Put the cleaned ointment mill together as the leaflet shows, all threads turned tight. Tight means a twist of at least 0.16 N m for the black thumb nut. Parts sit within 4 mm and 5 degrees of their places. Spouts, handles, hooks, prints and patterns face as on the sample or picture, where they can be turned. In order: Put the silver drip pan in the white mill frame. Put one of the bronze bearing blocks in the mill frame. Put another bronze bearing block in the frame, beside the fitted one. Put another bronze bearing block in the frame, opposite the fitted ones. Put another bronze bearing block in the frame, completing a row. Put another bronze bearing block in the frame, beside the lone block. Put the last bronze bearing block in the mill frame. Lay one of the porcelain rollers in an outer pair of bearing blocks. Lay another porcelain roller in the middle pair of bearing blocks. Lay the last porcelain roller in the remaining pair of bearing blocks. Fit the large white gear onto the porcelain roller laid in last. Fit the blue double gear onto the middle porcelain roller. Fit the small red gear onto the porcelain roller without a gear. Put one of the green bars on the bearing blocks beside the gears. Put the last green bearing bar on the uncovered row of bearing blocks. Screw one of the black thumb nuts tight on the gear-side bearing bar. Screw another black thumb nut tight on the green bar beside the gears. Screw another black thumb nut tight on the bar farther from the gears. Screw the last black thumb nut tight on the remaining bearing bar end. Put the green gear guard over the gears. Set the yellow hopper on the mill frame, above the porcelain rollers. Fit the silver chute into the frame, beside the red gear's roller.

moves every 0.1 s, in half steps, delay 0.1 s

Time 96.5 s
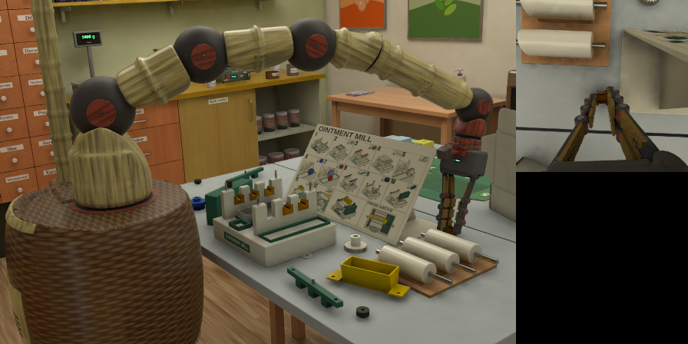C516 R606628562481597485438500578020e524518553

hold
R497474497
R495450489
R491434459
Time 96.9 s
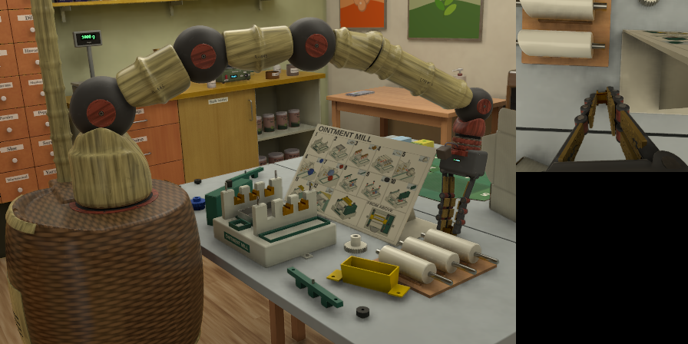C516 R606627562481597485438500578020e523517553

R479436429500502500500
R472442412
R462446408498502500500
R453452412498502500500
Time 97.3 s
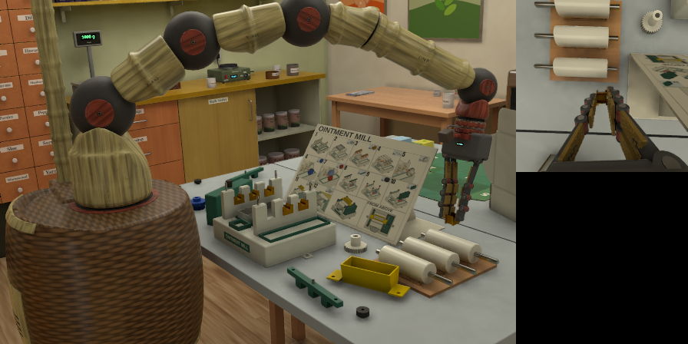C516 R603614549481597485438500579020e520503546

R448452418
R440452419
R435450423498502500500
R430448430
